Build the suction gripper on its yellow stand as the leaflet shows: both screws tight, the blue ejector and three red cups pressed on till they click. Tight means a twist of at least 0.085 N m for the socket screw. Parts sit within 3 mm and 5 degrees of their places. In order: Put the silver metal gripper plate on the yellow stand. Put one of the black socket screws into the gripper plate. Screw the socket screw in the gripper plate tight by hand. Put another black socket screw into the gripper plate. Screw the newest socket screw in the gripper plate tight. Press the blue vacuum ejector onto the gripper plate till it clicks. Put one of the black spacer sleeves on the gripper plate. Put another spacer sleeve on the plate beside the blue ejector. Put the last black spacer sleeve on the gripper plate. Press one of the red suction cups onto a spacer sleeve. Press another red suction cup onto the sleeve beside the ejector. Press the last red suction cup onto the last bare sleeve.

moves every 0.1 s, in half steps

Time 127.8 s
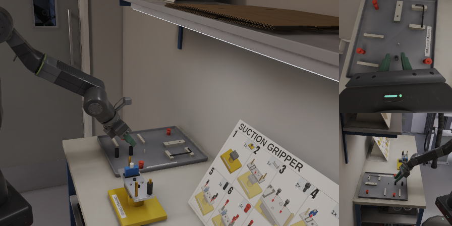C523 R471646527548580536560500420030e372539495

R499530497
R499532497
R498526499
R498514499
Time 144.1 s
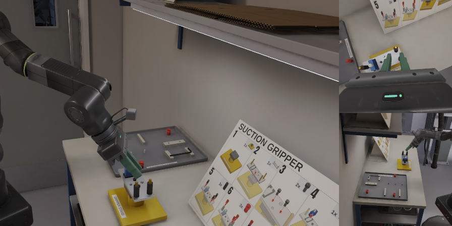C523 R486622442559581506511500401032e374539478

R513486600501486498500
R515504609501484498500
R515506609501482498500
R515508609501482498500
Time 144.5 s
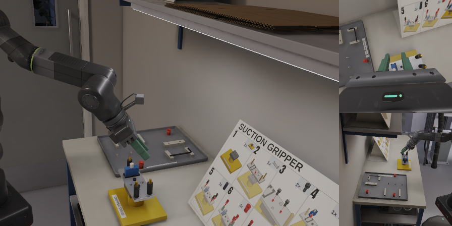C523 R489621465558580513522500402033e373538483

R515508609502484496500
R513510608504484497500
R513512608504482497500
R514514607501482498500
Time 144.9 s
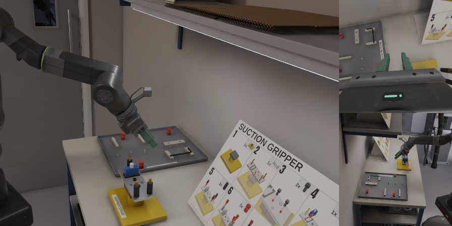C523 R493623488558579522534501406033e375539487

R514514607501484498500
R513514608502484496500
R511514608502482496500
R512516606501482498500
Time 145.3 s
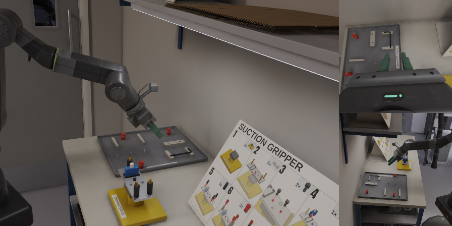C523 R496626509556578528544500410033e380540492

R514516607503484499500
R514518607504484497500
R513518604502484496500
R512518603502484496500
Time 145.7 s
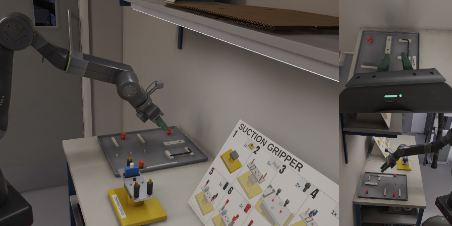C523 R500630532553577535555501416033e387544500

R511520605501482498500
R513522604501482498500
R512522601502484496500
R511520596504486497500
